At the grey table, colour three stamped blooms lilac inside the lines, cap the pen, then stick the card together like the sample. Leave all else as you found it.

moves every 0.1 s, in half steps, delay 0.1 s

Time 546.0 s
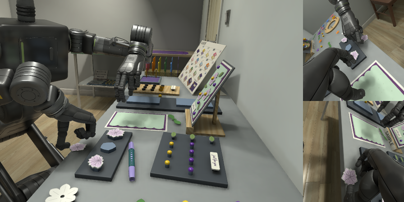C519 R450577383500600500559500580029t516516607i516578608m506543575r490540566l478539559e362535352 L479554427499600496528504596066t515494625i524413625m506413625r490460566l479461559e489530525

R499504502
R498508504
R498512504
R499512502
R499510502
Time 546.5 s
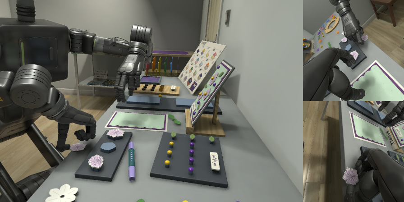C519 R450579384500600500559500580029t516516607i516578608m506543575r490540566l478539559e362536353 L479554427499600496528504596066t515494625i524413625m506413625r490460566l479461559e489530525

R499506502
R499502502
R499502502
hold
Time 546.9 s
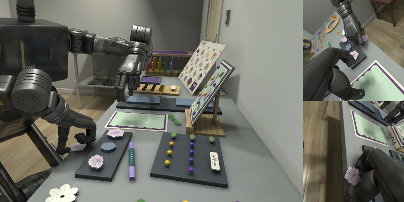C519 R450581384500600500559500580029t516516607i516577607m506543575r490540566l478539559e362537353 L479554427499600496528504596066t515494625i524413625m506413625r490460566l479461559e489530525

hold
Rt501507499i501495500
hold
hold
Rt500499500i499500500
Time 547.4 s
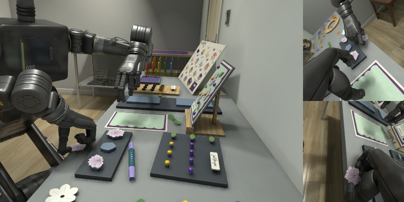C519 R450581383500600500559500580023t517520607i517573607m506543575r490540566l478539559e362537353 L479554427499600496528504596066t515494625i524413625m506413625r490460566l479461559e489530525

Rt499500500i500499500m500500498r500500499l501501499
Rm500500497r500500497l501501498
Rt500501500
Rt500502499i500499500m500500497l500500498
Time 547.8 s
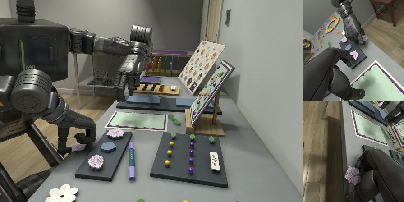C519 R450581384500600500559500580023t516520607i517573607m507543572r490540563l479540557e362537353 L479554427499600496528504596066t515494625i524413625m506413625r490460566l479461559e489530525

Ri500498500r500501498l500500498
hold
hold
hold
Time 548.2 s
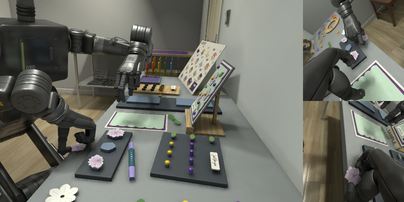C519 R450581384500600500559500580023t517520606i517573607m507543570r490541562l479540556e362537353 L479554427499600496528504596066t515494625i524413625m506413625r490460566l479461559e489530525

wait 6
Rt500503499i501497499m500501498r500500499
Rl500501499
Rm500500497r499501498
Rt500502500i500497500
hold
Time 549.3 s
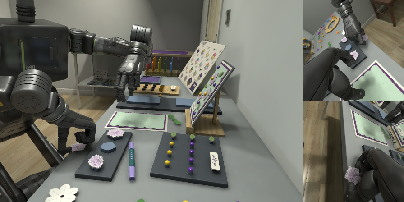C519 R450581384500600500559500580023t517520606i517573607m507544568r490541560l479540555e362537353 L479554427499600496528504596066t515494625i524413625m506413625r490460566l479461559e489530525

Rm500500501
hold
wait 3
R500498500
R502496501
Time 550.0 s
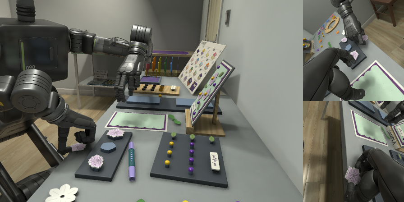C519 R450581384500600500559500580023t517520607i517573607m507544568r490542560l478541555e362537353 L479554427499600496528504596066t515494625i524413625m506413625r490460566l479461559e489530525

R504494500t499503499i500497499m500500499
R506494501l500500499
R509492500
R510490498m500500499r500500499
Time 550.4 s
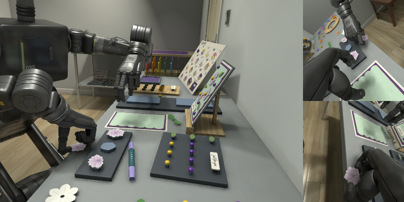C519 R451581384500600500559500581023t518520607i517572607m507544567r490542560l478541554e363537353 L479554427499600496529504596066t515494625i524413625m506413625r490460566l479461559e489530525

R512490499
R512490499
R513490500t497504499
hold
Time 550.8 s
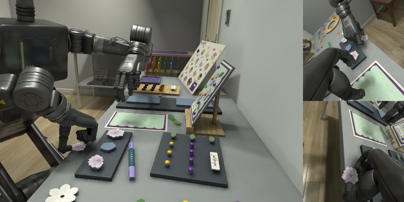C519 R452580383500600500560500580023t521519607i517570607m507544567r490542559l478541554e364537353 L479554427499600496529504596066t515494625i524413625m506413625r490460566l479461559e489530525

R510494503
Rt495506498i500498500
R505498503
Rt495505499i500499500
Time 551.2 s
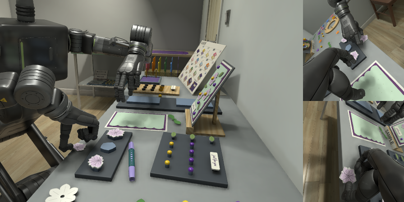C519 R453579383500600500560500580020t522521606i517569607m507544567r490542559l478541554e365536353 L479554427499600496529504596066t515494625i524413625m506413625r490460566l479461559e489530525

hold
R501502503
R493500501t497496502i499504501m500500503r500500502l501500502
R487498500t497492502i499508501m500500506r500499505l500500502
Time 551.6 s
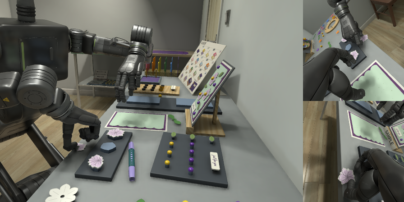C519 R453579384500600500559500580016t518526605i517569607m507544567r490542559l478541554e365536353 L480555427499600496528504596066t515494625i524413625m506413625r490460566l479461559e489530525

R486498502t498491502i499509501m500500506l501498504
R487496503t497492501m500500505r500500503
R489488503r500500502l501499503
R491480504t500498500r500500502
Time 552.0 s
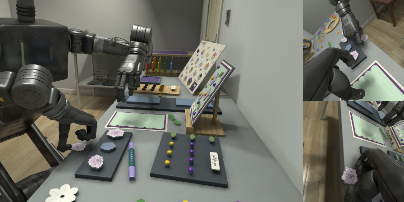C519 R451578384500600500560500580030t515515607i516578608m507543574r490541564l479539558e363536353 L479554427499600496528504596066t515494625i524413625m506413625r490460566l479461559e489530525

R492472503t501500500
R495468502l500500501
R497466501t500501500
R499468502
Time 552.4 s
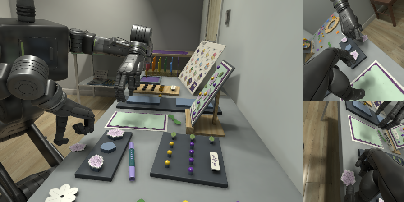C519 R450572384500600500559500580030t516515607i516578608m507543574r490541566l479539559e362534352 L479554427499600496528504596066t515494625i524413625m506413625r490460566l479461559e489530525

R499472502
R499480502
hold
hold
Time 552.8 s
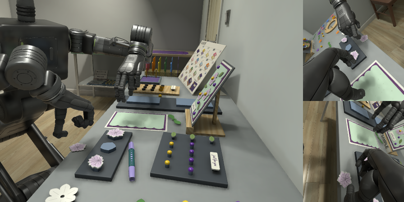C519 R450568384500600500559500580030t516516607i516578608m507543574r490541566l478539559e362533352 L479554427499600496528504596066t515494625i524413625m506413625r490460566l479461559e489530525

hold
Rt501500501i500501502
Rt502496508i499507510
Rt502487515i498517516
Rt498477515i499522514
Rt498478509
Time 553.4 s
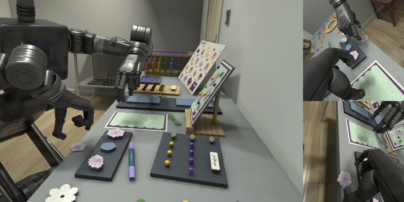C519 R450569384500600500559500580051t517504622i514596624m507543574r490541566l478539559e362533352 L479554427499600496528504596066t515494625i524413625m506413625r490460566l479461559e489530525

Rt499485502
Rt500494499i501504499
Rt500497499
hold
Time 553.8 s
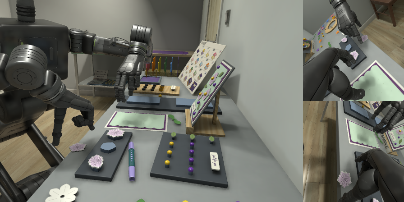C519 R450569384500600500559500580070t516489623i515604624m507543574r490541566l478539559e362533352 L479554427499600496528504596066t515494625i524413625m506413625r490460566l479461559e489530525

Rt499504501i500499500
R499496502501504498500t500510501i500492501e496494498
R496496503504508497500t500516501i500489501
R495494502507514495500t500513500i500486501
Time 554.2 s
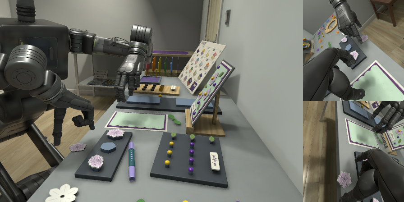C519 R450568384501600501561499579058t516498625i515598625m507543574r490541566l478539559e361532351 L479554427499600496528504596066t515494625i524413625m506413625r490460566l479461559e489530525

R493494501509522491500t500511500i500486501
R493492501510526489500t500512500i500486500
R491492500510526489500t500515500i500488500
R493492501513526489500t500513500i500489500
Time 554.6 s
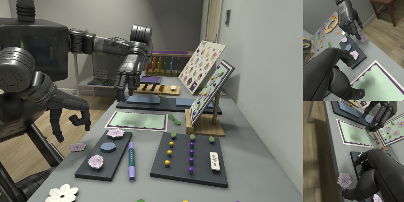C519 R449567384508599507573489568034t515513625i515581625m507543574r490541566l478539559e353533351 L479554427499600496528504596066t515494625i524413625m506413625r490460566l479461559e489530525

R493492501513526489500t500510500i500488500
R493492501510526489500t500508500i500488500
R492492503510526489500t500508500i500494500
R492492503511526488500t500503500i500495500
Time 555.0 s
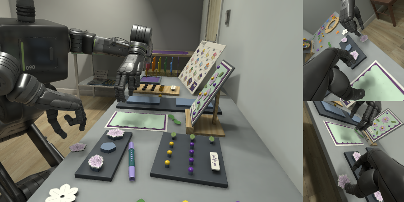C519 R448566384517598513583479552016t515525625i515568626m507543574r490541566l478539560e345533351 L479554427499600496528504596066t515494625i524413625m506413625r490460566l479461559e489530525

R492492503513526489500t500504500i500496500
R493492501512528490500t500504499i500494499
R493494501512528490500t499500500i500499500
R492494503510526489500t500501500
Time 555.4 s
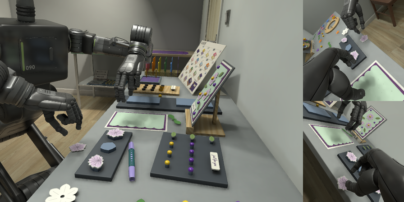C519 R447565384528595516589468532009t515529624i515563625m507543574r490541566l478539560e337533351 L479554427499600496528504596066t515494625i524413625m506413625r490460566l479461559e489530525

R492492503510526489500i500501500
R492492503510526489500 L499498502
R494492503513526489500t500501500
R494494503513526489500
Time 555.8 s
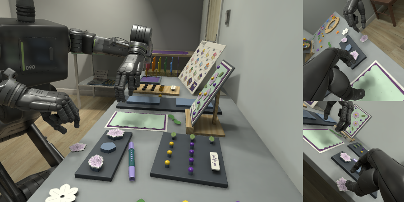C519 R446563384539590518590459510010t515529624i516564625m507544574r490541566l478539560e330532352 L479554427499600496528504596066t515494625i524413625m506413625r490460566l479461559e489530525

R492494503510526489500
R492494503510526489500
R494492503512526490500
R494496503510524489500
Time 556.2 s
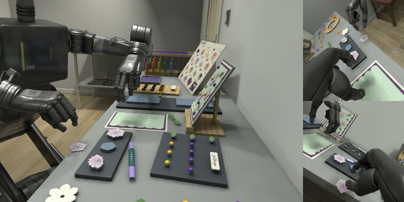C519 R445563384548586517588453493010t515529624i516564625m507544574r490541566l478539560e325533354 L479554427499600496528504596066t515494625i524413625m506413625r490460566l479461559e489530525

R494500503506520488500
R495508502504514484500
R495514502500506482500e486514511
R495518504498500483500e485520512
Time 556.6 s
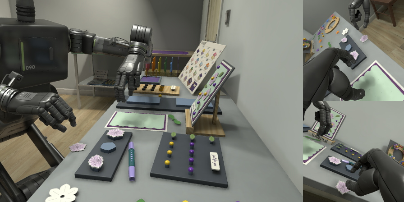C519 R444564384558580515581445483010t515529624i516564625m507544574r490541566l478539560e322537356 L479554427499600496528504596066t515494625i524413625m506413625r490460566l479461559e489530525

R495520504496500482500e483530516
R495522504496500482500
R495522502496500482500
R496522503495500484500
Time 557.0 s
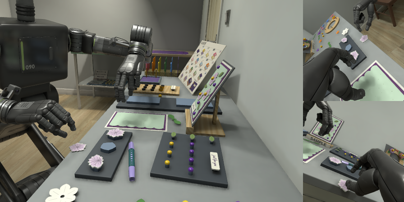C519 R443568385567573513574435485010t515529624i516564625m507544574r490541566l478539560e318544360 L479554427499600496528504596066t515494625i524413625m506413625r490460566l479461559e489530525

R496526503496500487500
R496528503498500490500
R497532501
R502530501
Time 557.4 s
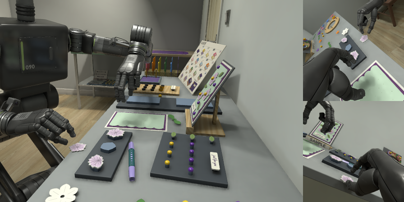C519 R443574385572568512569429485010t515529624i516564625m507544574r490541566l478539560e315554365 L479554427499600496528504596066t515494625i524413625m506413625r490460566l479461559e489530525

R506524501
R506516501
R506508501
hold
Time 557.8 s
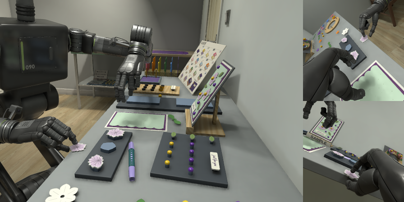C519 R444578384572568512569429485010t515529624i516564625m507544574r490541566l478539560e316558367 L479554427499600496528504596066t515494625i524413625m506413625r490460566l479461559e489530525

hold
R499498502
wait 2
R504498500
R512496499
R512496499
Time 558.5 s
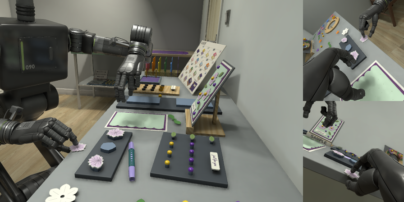C519 R445579384572568512569429485010t515529624i516564625m507544574r490541566l478539560e318558367 L479554427499600496528504596066t515494625i524413625m506413625r490460566l479461559e489530525

R509496500
R506494501
R504492502
R502492501
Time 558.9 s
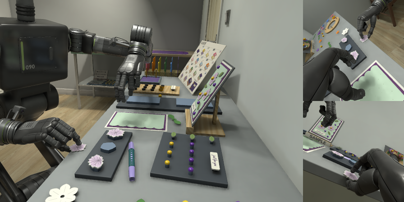C519 R447578384572568512569429485010t515529624i516564625m507544574r490541566l478539560e319558366 L479554427499600496528504596066t515494625i524413625m506413625r490460566l479461559e489530525

R502490501
hold
hold
hold
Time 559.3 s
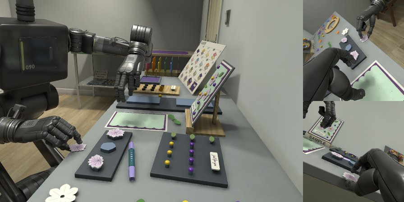C519 R448577384572568512569429485011t515528625i516564625m507544574r490541566l478539560e320557365 L479554427499600496528504596066t515494625i524413625m506413625r490460566l479461559e489530525

R499494502t500502499
R499492502
R499492502
R499492502t500503500
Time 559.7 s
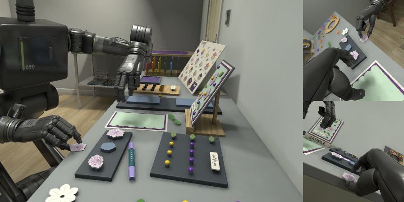C519 R448576384572568512569429485011t515528624i516564625m507544574r490541566l478539560e320557365 L479554427499600496528504596066t515494625i524413625m506413625r490460566l479461559e489530525

hold
hold
Rt500505499
hold
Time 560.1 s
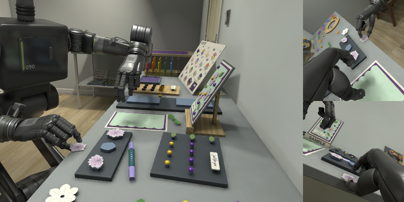C519 R447576384572568512569429485012t515527625i516564625m507544574r490541566l478539560e320556365 L479554427499600496528504596066t515494625i524413625m506413625r490460566l479461559e489530525

Rt500506499
hold
R502494501
R502492501t501506498
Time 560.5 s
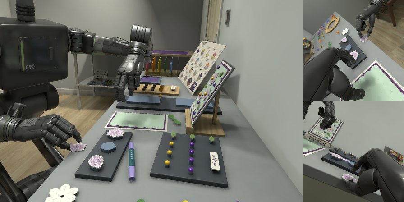C519 R447576384572568512569429485011t514528625i516564625m507544574r490541566l478539560e320556365 L479554427499600496528504596066t515494625i524413625m506413625r490460566l479461559e489530525

R502492501t501507498
R501492503t501508498
R501492503t501509498
R501492503498500499500
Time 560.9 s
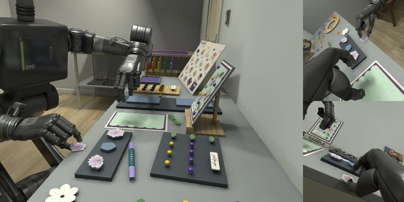C519 R448575383572568512569429485013t515526625i516564625m507544574r490541566l478539560e320556364 L479554427499600496528504596066t515494625i524413625m506413625r490460566l479461559e489530525

Rt501510498
Rt501511497
hold
Rt501512497
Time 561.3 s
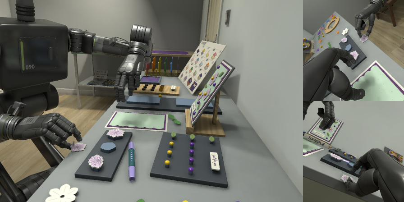C519 R448575383572568511569429486012t515527625i516564625m507544574r490541566l478539560e320556364 L479554427499600496528504596066t515494625i524413625m506413625r490460566l479461559e489530525

Rt501506499i500499500
R501496503t500502500i500496500
Rt500501500
Ri500496500
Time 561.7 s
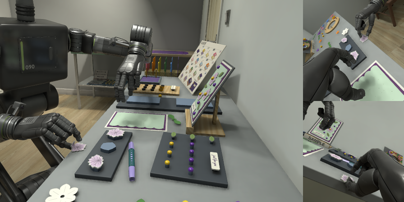C519 R448575383572568511569429486012t514526625i516562625m507544574r490541566l478539560e320556364 L479554427499600496528504596066t515494625i524413625m506413625r490460566l479461559e489530525

Ri500496500
Ri500496500
Ri501496500
Ri501496500
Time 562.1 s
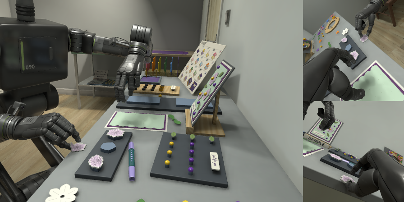C519 R448575383572568511569429486011t514525625i516557625m507544574r490541566l478539560e320556364 L479554427499600496528504596066t515494625i524413625m506413625r490460566l479461559e489530525

Ri501496500
Ri500496500
Rt501504499
Rt501509498i500497498m500500499r500500499l500500499
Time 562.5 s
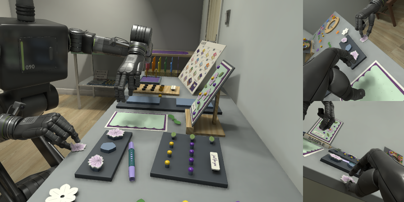C519 R448575383572568511569429486008t514525625i517553626m507544574r490541566l478539560e320556364 L479554427499600496528504596066t515494625i524413625m506413625r490460566l479461559e489530525

Rt502514497i501493496m500500497r500500497l501500498
Rt502518496i502489495l501501497
Rt502517496i501492497m500500497r500500497
Rm500500497r500500497l501501497
